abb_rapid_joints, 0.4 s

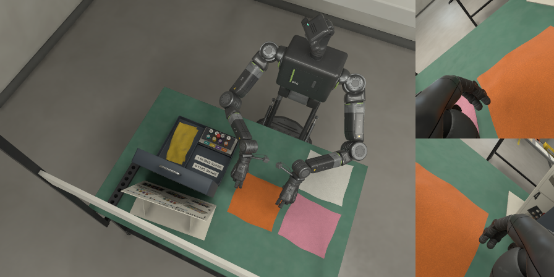R joints 57 19 -56 78 29 -73 46, 613 -83 876, 0 5 -100, 100 3 1, 52, tips 15 13 124, 24 80 125, 6 81 125, -10 41 66, -21 39 60. L joints 58 27 -59 83 33 -71 50, 607 138 875, 1 -5 -100, -100 -3 -1, 52, tips 15 -13 125, 24 -81 126, 6 -81 125, -10 -40 66, -22 -39 59. Torso joints 312. Base. Camera 1212 46 2564, -39 -21 -90, -46 89 -1
T_ROB_R: MoveAbsJ [57.2,18.7,-55.9,78.0,28.8,-72.5,46.1], vmax, fine, tool0;
T_ROB_R: g_MoveTo 52.3;
T_ROB_R: Set_thumb [14.9,13.2,124.4];
T_ROB_R: Set_index [24.0,80.4,125.3];
T_ROB_R: Set_middle [6.1,80.6,125.3];
T_ROB_R: Set_ring [-10.1,40.6,66.3];
T_ROB_R: Set_little [-21.4,39.1,59.7];
T_ROB_L: MoveAbsJ [57.9,27.5,-59.1,82.7,32.6,-70.8,50.0], vmax, fine, tool0;
T_ROB_L: g_MoveTo 52.3;
T_ROB_L: Set_thumb [14.9,-13.3,124.5];
T_ROB_L: Set_index [24.1,-80.6,125.7];
T_ROB_L: Set_middle [6.1,-80.6,125.2];
T_ROB_L: Set_ring [-9.8,-40.1,66.2];
T_ROB_L: Set_little [-21.5,-38.8,59.5];
Set_torso [312.4];
Set_base [0.0,0.0,0.0];

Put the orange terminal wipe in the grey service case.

T_ROB_R: MoveAbsJ [58.1,12.7,-57.2,62.5,27.1,-62.8,42.7], vmax, fine, tool0;
T_ROB_R: g_MoveTo 52.7;
T_ROB_R: Set_thumb [15.0,13.0,124.4];
T_ROB_R: Set_index [24.3,80.3,125.3];
T_ROB_R: Set_middle [6.1,80.2,125.3];
T_ROB_R: Set_little [-21.1,39.2,59.7];
T_ROB_L: MoveAbsJ [58.0,22.6,-60.4,69.5,30.8,-62.5,46.5], vmax, fine, tool0;
T_ROB_L: g_MoveTo 52.5;
T_ROB_L: Set_thumb [14.8,-13.2,124.5];
T_ROB_L: Set_index [24.1,-80.8,125.7];
T_ROB_L: Set_ring [-9.9,-40.1,65.7];
T_ROB_L: Set_little [-20.9,-38.6,59.1];
